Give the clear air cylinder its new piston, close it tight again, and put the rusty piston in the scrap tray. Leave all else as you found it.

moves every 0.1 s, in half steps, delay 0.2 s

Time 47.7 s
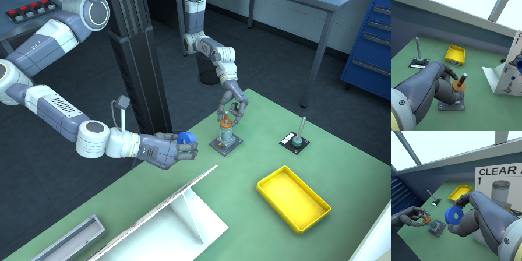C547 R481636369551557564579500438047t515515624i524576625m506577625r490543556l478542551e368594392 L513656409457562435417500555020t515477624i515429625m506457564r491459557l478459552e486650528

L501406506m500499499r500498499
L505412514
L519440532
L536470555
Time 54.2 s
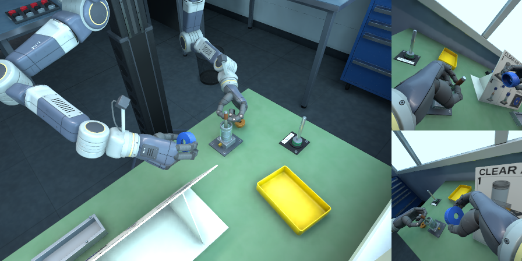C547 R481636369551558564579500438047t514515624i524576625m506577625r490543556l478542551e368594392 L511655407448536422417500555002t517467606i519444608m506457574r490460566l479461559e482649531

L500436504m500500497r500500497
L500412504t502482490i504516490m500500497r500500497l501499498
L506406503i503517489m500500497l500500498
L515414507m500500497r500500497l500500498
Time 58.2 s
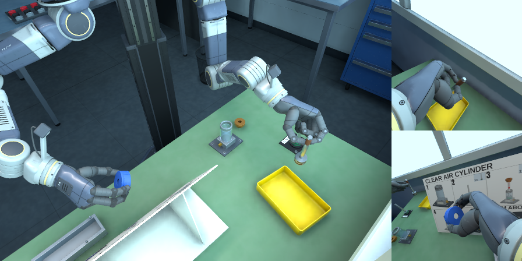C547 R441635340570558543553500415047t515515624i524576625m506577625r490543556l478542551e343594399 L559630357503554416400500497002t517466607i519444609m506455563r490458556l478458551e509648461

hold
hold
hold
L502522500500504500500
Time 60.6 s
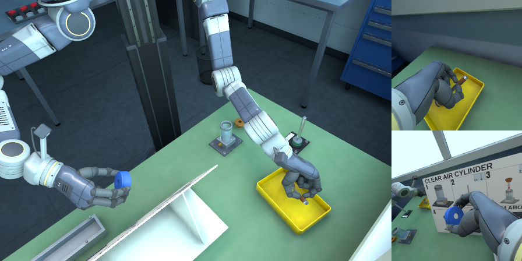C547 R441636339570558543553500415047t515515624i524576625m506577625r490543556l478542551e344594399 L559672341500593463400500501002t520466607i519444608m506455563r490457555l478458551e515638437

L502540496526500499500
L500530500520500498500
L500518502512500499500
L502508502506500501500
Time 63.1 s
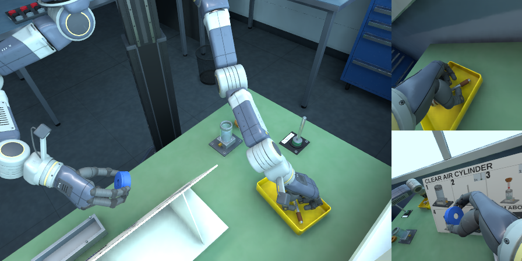C547 R441636339570558543553500415047t515515624i524576625m506577625r490543556l478542551e344594399 L559679340500599486400500501012t518472607i517434608m506457574r490460566l479461560e516628425

L500400502
L500392504
L500390504498500500500
L497394508494500499500
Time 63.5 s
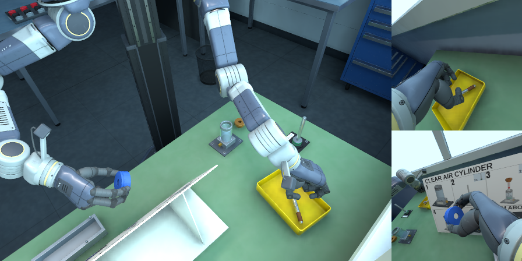C547 R441636339570557543553500415047t515515624i524576625m506577625r490543556l478542551e344594399 L559658340500599486400500501012t518472607i517434608m506457574r490460566l479461560e517626423

L484404524478498498500
L472418539462496498500
L465446550454494499500
L463468552447492497500
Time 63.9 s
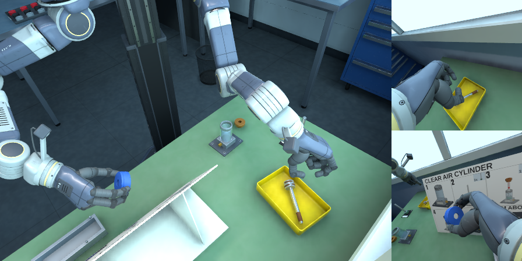C547 R441636339570557543553500415047t515515624i524576625m506577625r490543556l478542551e344594399 L555637343501595470400501499012t518472607i517434608m506457574r490460566l479461560e516629426

L461484552445492497500
L461492552447494497500
L461496550447494497500
L463496548447494497500
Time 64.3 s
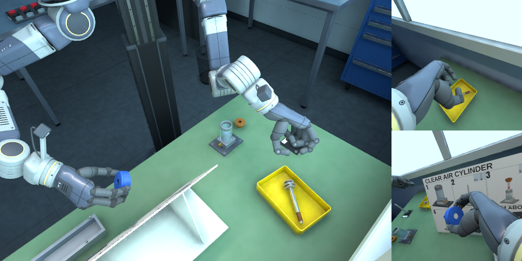C547 R441636339570557543553500415047t515515624i524576625m506577625r490543556l478542551e344594399 L547631353506576435400502493012t518472607i517434608m506457574r490460566l479461560e509643445

L466496544454496499500
L473498535464496500500
L486498519480498500500
hold
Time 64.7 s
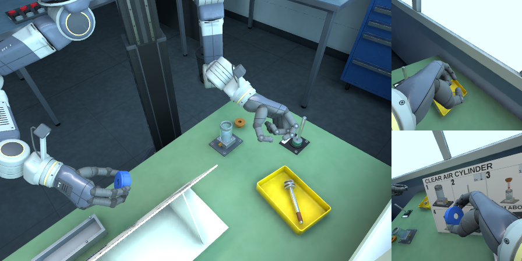C547 R441635339570558543553500415047t515515624i524576625m506577625r490543556l478542551e344594399 L539629361510549414401500489012t518472607i517434608m506457574r490460566l479461560e504650467

hold
hold
B499500501
B496501509
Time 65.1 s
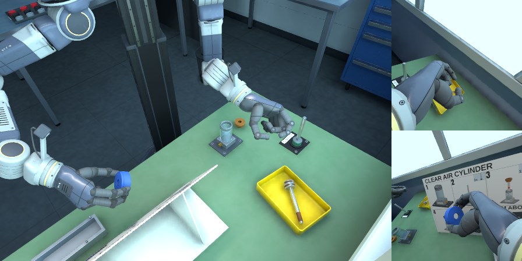C547 R441636339570557543553500415047t515515624i524576625m506577625r490543556l478542551e344594399 L539629362510547412401500489012t518472607i517434608m506457574r490460566l479461560e504650469

B489502524
B480503541
L503498510498500500500 B474504554
L501498510 B470504561
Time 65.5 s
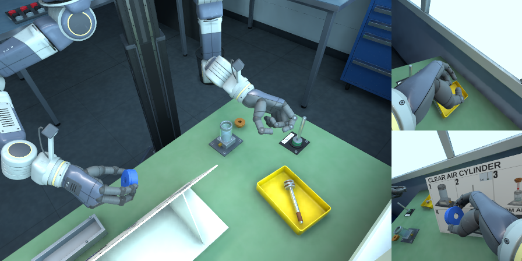C547 R450636343566557548558500419046t515515624i524576625m506577625r490543556l478542551e348594397 L546629372516548413402500482012t518472607i517434608m506457574r490460566l479461560e504650478

B469504564
B471504562
B475504555
B480503543
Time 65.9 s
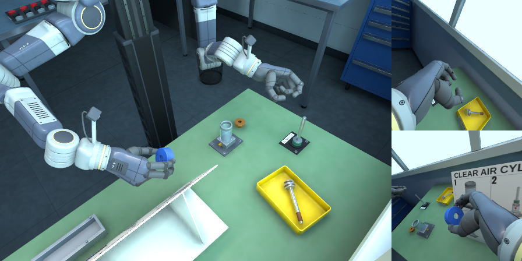C547 R472635360556558559573500432047t515515624i524576625m506577625r490543556l478542551e362594392 L560629407532547417407500464012t518472607i517434608m506457574r490460566l479461560e499650502

Rt504534491i497483497m500482494 B487502527
hold
hold
hold
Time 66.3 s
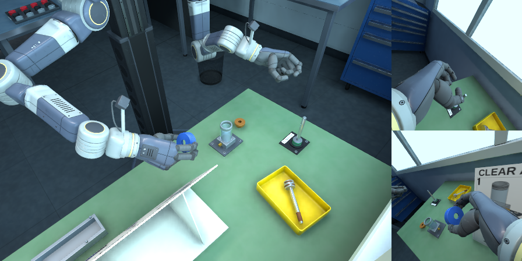C547 R481635369550558564579500438047t515515624i523577625m506577625r490543556l478542551e369594391 L564629424539547421410500456012t518472607i517434608m506457574r490460566l479461560e495650512

hold
hold
hold
hold
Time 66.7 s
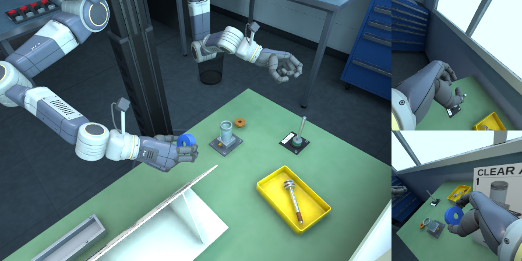C547 R481636368551557564579500438047t516515624i523577625m506577625r490543556l478542551e368594391 L564629423539547421410500456012t518472607i517434608m506457574r490460566l479461560e495650512

hold
L502504500t500501500i500499500
L504518498t500502500i500498500
L507538493
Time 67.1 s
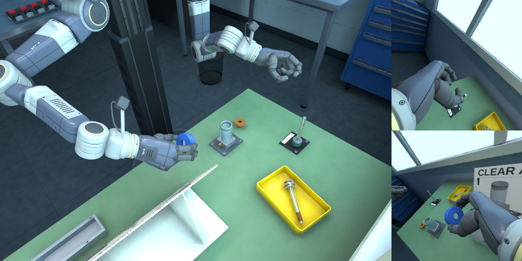C547 R480636368551558564579500438047t516515624i523577625m506577625r490543556l478542551e368594391 L564630423539547421410500456012t518472607i517434608m506457574r490460566l479461560e495650512

L511558485
Rt502534491 L512572481
L514578479
L512576479
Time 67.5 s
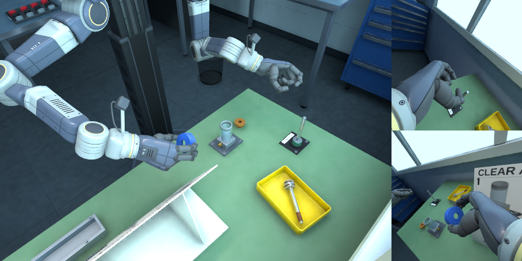C547 R480636368551558564579500438047t515515624i523577625m506577625r490543556l478542551e368594391 L566642419539547421410500456015t518474607i517432608m506457574r490460566l479461560e494650514

L510562483
L507546489
L504524496
L502506500
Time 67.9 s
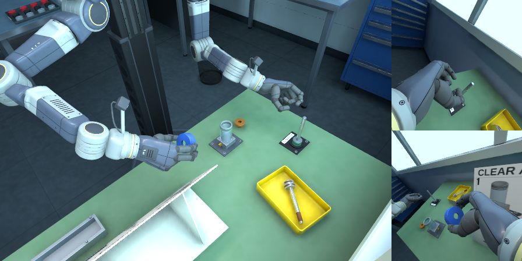C547 R481636368551558564579500438047t515515624i523577625m506577625r490543556l478542551e368594391 L569656415539547421410500456015t518474607i517432608m506457574r490460566l479461560e494650513

hold
hold
Rt501534491
hold
hold
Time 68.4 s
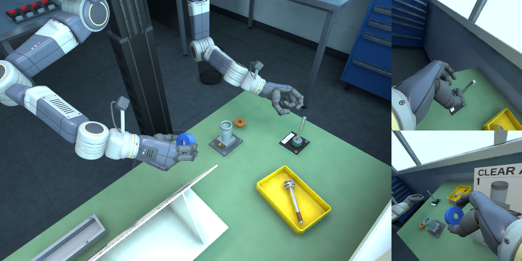C547 R480636368551558564579500438047t515515624i523577625m506577625r490543556l478542551e368594391 L569657414539547421410500456015t518474607i517432608m506457574r490460566l479461560e494650513

L509510485t500499500i500501500
L517518468
L520520460
L520516460502500500500
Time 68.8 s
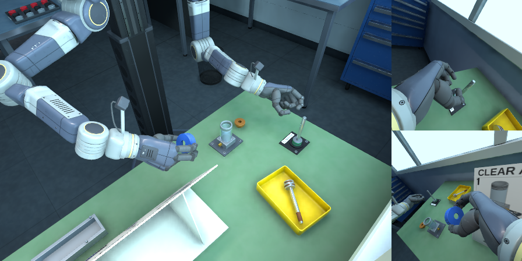C547 R480635368551558564579500438047t514515624i523577625m506577625r490543556l478542551e368594391 L570658412539547421410500456014t518473607i517433608m506457574r490460566l479461560e496650510

L515510468
L510504479
L505502491
hold
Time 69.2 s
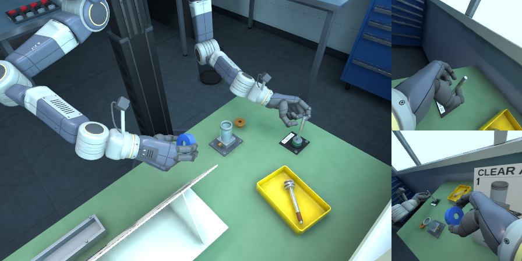C547 R481636368551557564579500438047t514515624i523577625m506577625r490543556l478542551e368594391 L574662403539547421410500456013t518473607i517433608m506457574r490460566l479461560e500648503

hold
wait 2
Lt500496500i501505500
L500498502498500498500
Lt500496500i501505500
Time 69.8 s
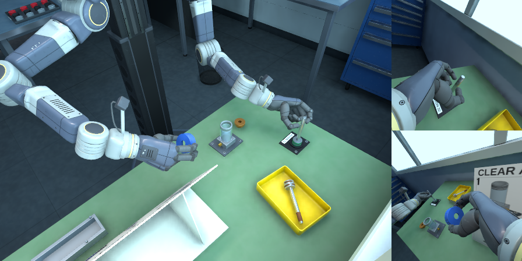C547 R480636368551558564579500438047t514515624i523577625m506577625r490543556l478542551e368594391 L575662402539547421410500456013t518473607i517433608m506457574r490460566l479461560e500648502

Li500505500
Lt500498500i500505500
Lt500498500i500505500
Lt500497500i501505500
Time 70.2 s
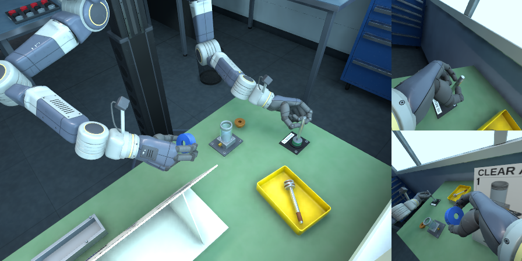C547 R480636368551558564579500438047t514515624i523577625m506577625r490543556l478542551e368594391 L575662402539546421410501456005t518468607i518440608m506457574r490460566l479461560e500648502

Rt504533491 Lt500497500i500501500
L500498502t500499498i500503498
L500496502t500494496i501507495m500500498r500500498l500500498
L500486504t501490494i502511493m500500497r500500497l501500497
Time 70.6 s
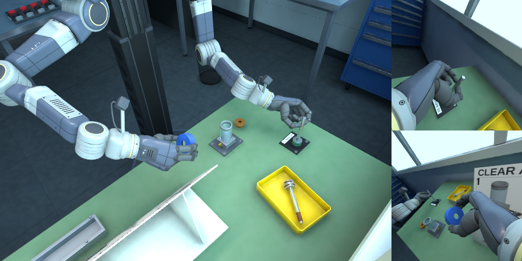C547 R480636368551558564579500438047t514515624i523577625m506577625r490543556l478542551e368594391 L575662402539546421410501456001t518466607i518443609m506457574r490460566l479461560e500648502

L500472504t501489494i502511493m500500497r500500497
L494452503500502500500t502487494i503513493m500500497r500500497l501499497
L486436501502508500500m500500497r500500497
L464438504506520499500m500500497r500500497l500500498
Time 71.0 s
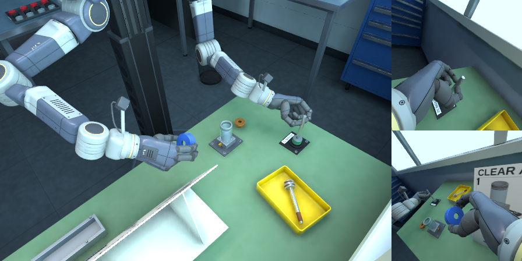C547 R481636368551557564579500438047t514515624i523577625m506577625r490543556l478542551e368594391 L575658402539547421410500456001t517466606i518443608m507457571r490460563l479461557e500648502

L442450506510532499500i503513492m500500497r500500497l500500498
L430460505514538499500
L426464503514540499500m500500497r500499497l500499498
L426468501514542499500
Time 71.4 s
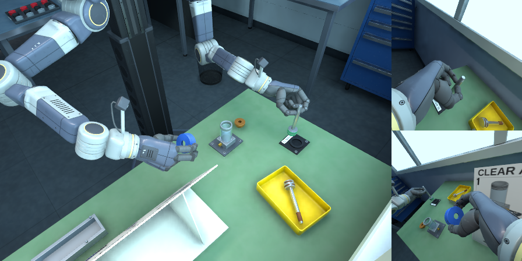C547 R480636368551557564579500438047t514515624i523577625m506577625r490543556l478542551e368594391 L564646403525551418404503473001t518466607i518444609m507456567r490460559l479460554e498649506

L426468501514542499500
L426470501514542501500t501487493m500499498r500499499l500499499
L424472502514542501500
L420476500514542499500
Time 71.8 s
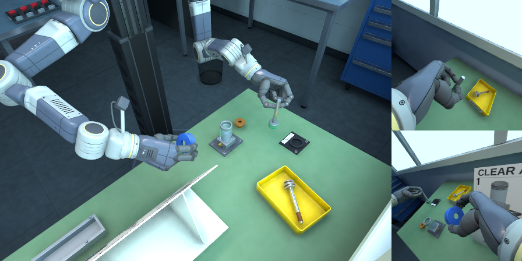C547 R480636368551557564579500438047t514515624i523577625m506577625r490543556l478542551e368594391 L547639402500560420400505504001t518466607i518444609m507456564r490459557l479459552e497649510

L414480501512540499500r499499499
L412488501512538499500
L414498501512534499500
L426502501510528501500
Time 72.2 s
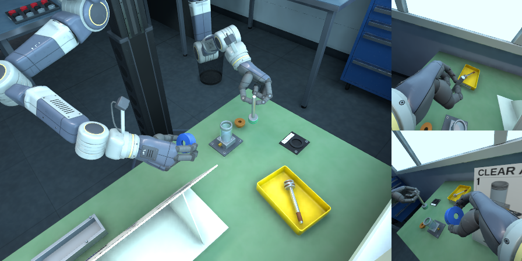C547 R481636368551557564579500438047t514515624i523577625m506577625r490543556l478542551e368594391 L527635403477568430406504534002t518466607i518444609m507455563r490458556l478459551e497649509

L442502502506522501500
L460504502504516500500
L474502503504510500500
L486500503
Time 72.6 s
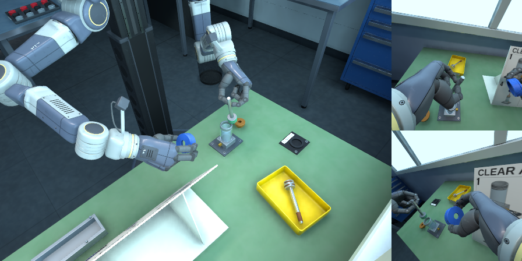C547 R480636368551557564579500438047t514515624i523577625m506577625r490543556l478542551e368594391 L512636403464572441415501553002t518466607i518444609m507455563r490458556l478459551e497649508

L494498503500502500500
hold
hold
hold
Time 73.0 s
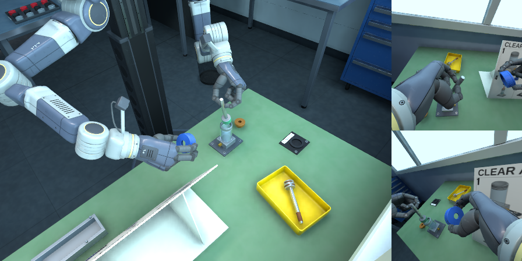C547 R481636368551558564579500438047t514515624i523577625m506577625r490543556l478542551e368594391 L509636403462573443417501555002t518466607i518444609m507455563r490458556l478459551e498649508

hold
hold
L500500502504500498500
L502504502508500495500
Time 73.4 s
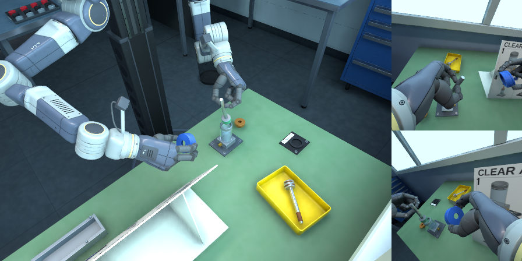C547 R480636368551558564579500438047t514515624i523577625m506577625r490543556l478542551e368594391 L509636403462573443417500555002t518466607i518444609m507455563r490458556l478459551e498649508

L502506500508500495500
L500508500
L500506502496500502500
L503506508487500507500
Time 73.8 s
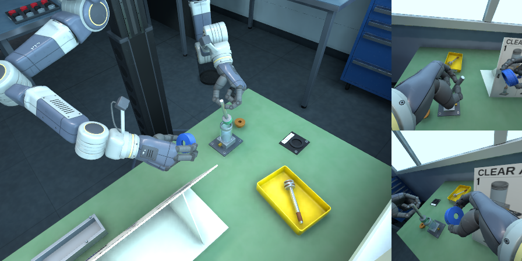C547 R480636368551558564579500438047t514515624i523577625m506577625r490543556l478542551e368594391 L509638402464577446417500555002t518466607i518444609m507455563r490458556l478459551e498649506

L505506512483500512500
L505502514483500512500
L507500513485500510500
L507502513487500507500
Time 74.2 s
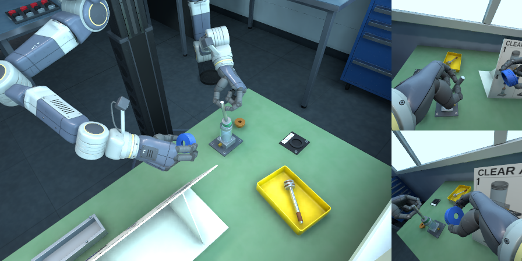C547 R480636368551558564579500438047t514515624i523577625m506577625r490543556l478542551e368594391 L510639403460569440417500556002t518466607i518444609m507455563r490458556l478459551e495650513

L507504511487498507500
L507504511489498507500
L507506513491500507500
L507510513491500507500
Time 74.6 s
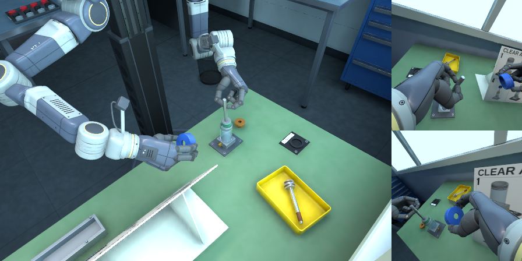C547 R480636368551557564579500438047t514515624i523577625m506577625r490543556l478542551e368594391 L511639405456560433417501555002t518466607i518444609m507455563r490458556l478459551e491650520

L507512513493500507500
L505516512495500507500
L500498502500500500500
hold
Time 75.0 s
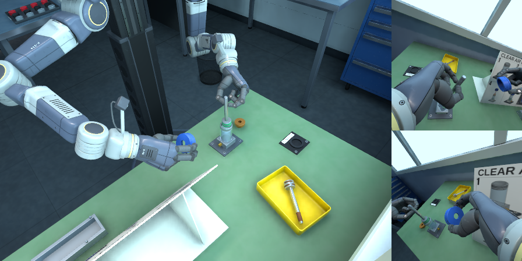C547 R480636368551558564579500438047t514515624i523577625m506577625r490543556l478542551e368594391 L512639406453552428417501555002t520467607i519445608m507455563r490458556l478459551e488650524

Lt500491495i501508496r500499500
hold
Lt500490495
Rt502533491i499483496 Lt501489495i501509495
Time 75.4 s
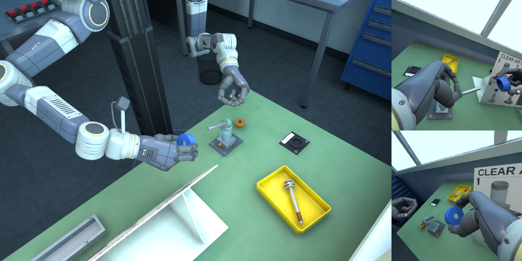C547 R481636368551557564579500438047t514515624i523577625m506577625r490543556l478542551e368594391 L512639406454553429417501555000t519461605i520450606m507455563r490457556l478458551e489650523

hold
Lm500499499r500499499l500499499
Lt501495497i501504497m500499498r500499498l500499498
Lt500500499i501500500m500499498r500499498
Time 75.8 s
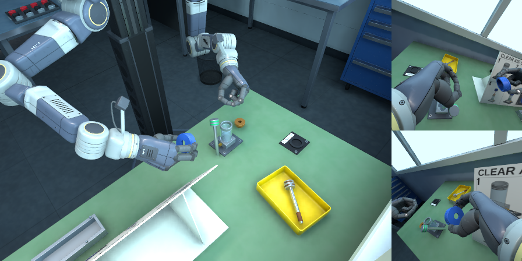C547 R480636368551558564579500438046t513515624i524576625m507577625r490543556l478542551e368594391 L512639406454553429417501555000t518460606i520450607m507455563r490457556l478458551e489650523

L500500504m500500501r500501501l501501501
Li499500500m500501504r500501503l501501503
Lm500501505r500502504l501502504
Lm500501504r500501503
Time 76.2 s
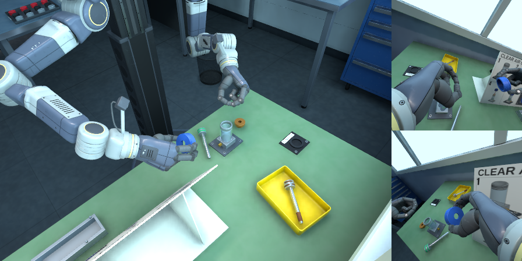C547 R480636368551558564579500438046t513515624i524576625m507577625r490543556l478542551e368594391 L512639406454553429417501555000t518461605i521449607m507455562r490457555l478458550e489650523

Rt504534491i498484497 Lm500501503r500501502
Ll500500501
Lr500500501
hold
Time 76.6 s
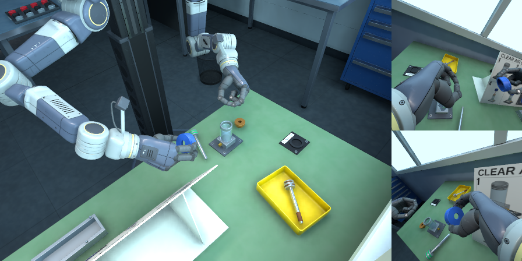C547 R480636368551558564579500438046t513515624i524576625m507577625r490543556l478542551e368594391 L512639406454553429417501555000t518461605i519449607m507456567r490459559l479460554e489650523

Lt500498500
Rt505534491 Li500502500
hold
hold
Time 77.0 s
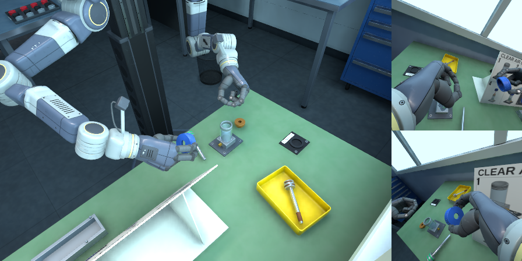C547 R480636368551558564579500438046t513515624i524576625m507577625r490543556l478542551e368594391 L512639406454553429417501555000t518461606i519449607m507456568r490459560l478460554e489650523

Lt500498499 B499498501
B496490505
B491478510
Li500502499 B486467515
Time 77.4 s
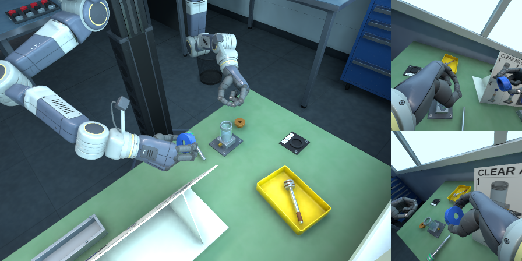C547 R480636368550558564579500438047t515515624i524576625m507577625r490543556l478542551e367594390 L512639406454553429416501555000t518461606i519449608m507456568r490459560l478460554e487650523

B482458519
B479450522
B477445525
B476444526
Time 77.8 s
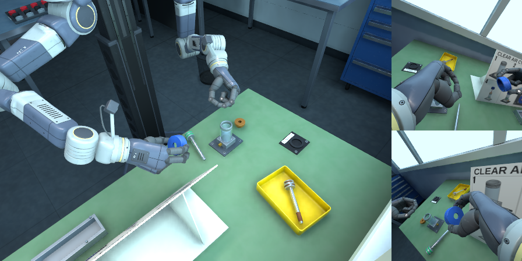C547 R471635365547558567582500442047t515515624i524576625m507577625r490543556l478542551e355594380 L500639405457553427414501551000t517461606i519449608m507456568r490459560l478460554e467650519

B477445526
B478448524
B481453522
B484461518
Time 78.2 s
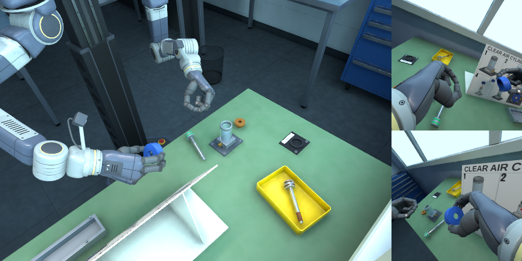C547 R455636359542557570586500449047t515515624i524576625m507577625r490543556l478542551e340594365 L482639401463553423410501544000t517461606i519449608m507456568r490459560l478460554e441650513

B488472513
B493484508
B497494503
hold
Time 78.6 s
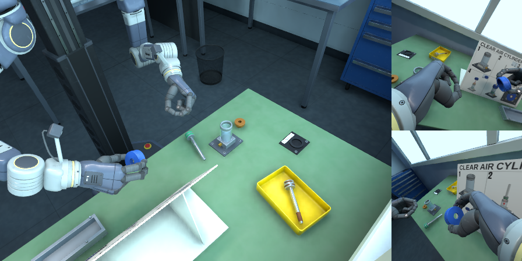C547 R446636354538557572588500453047t515515624i524576625m507577625r490543556l478542551e332594356 L470639397467553422408501539000t517461606i519449608m507456568r490459560l478460554e427650508

hold
L496498500
hold
hold
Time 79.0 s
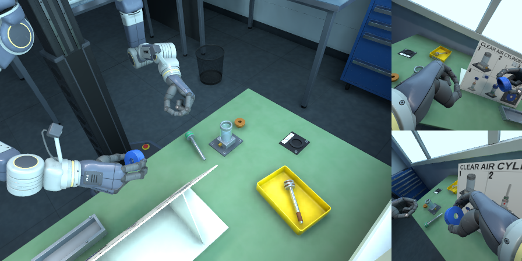C547 R447636355538558572589500454047t515515624i524576625m507577625r490543556l478542551e332594356 L471639398467553422408501539000t517461606i519449608m507456568r490459560l478460554e426650508

hold
hold
R500498504 L506502503512494501500
L510506501524486502500t500500499i500499499m500500501r500500501l501500501
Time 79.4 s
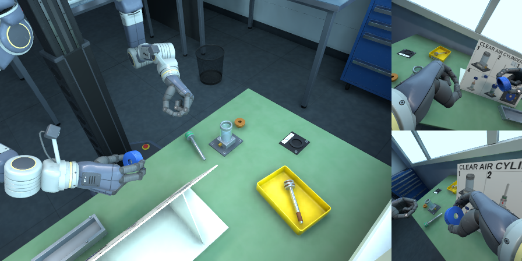C547 R446636354538557572588500453047t515515624i524576625m507577625r490543556l478542551e332594356 L470639397467553422408501539000t517461606i519449608m507456568r490459560l478460554e426650508

L514508501534478501500t500505501i499492500m500500502r500500502l501501502
L518512500540474500500t500508499i498485500m499499504r500499503l500501504
L522512500542472500500t500511501i498485500m499499504r500499503l500501504
L522512500544472502500t500509502i499491500m500500502r500500502l500500502
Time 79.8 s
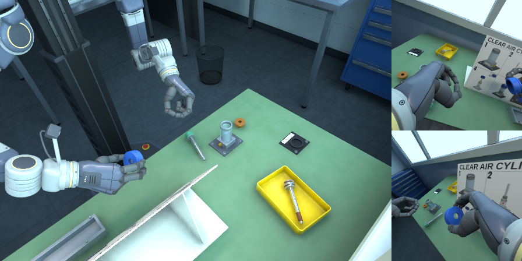C547 R446636354538558572589500454047t515515624i524576625m507577625r490543556l478542551e332594356 L473642398476568430404494527000t517464606i519445607m507456569r490459562l479460556e435650499

L522510502544472502500t500505500m500500502l500500501
L520512500544472502500r500501501
L520514500544474502500t500500499m500500502
L522514500544474502500r500501501
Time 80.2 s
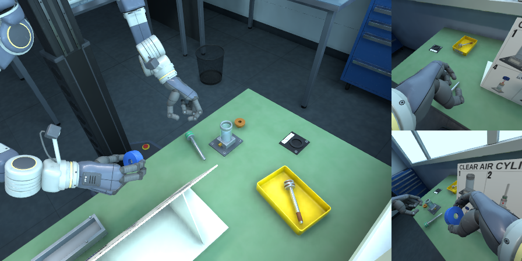C547 R446636354538558572589500453047t515515624i524576625m507577625r490543556l478542551e332594356 L479645398488587452401488502015t517474607i517433607m506456573r490458564l478461559e445645482

L522516498544472502500r500501501
L522518498544474502500
L524528500542474502500
L524544500540474500500
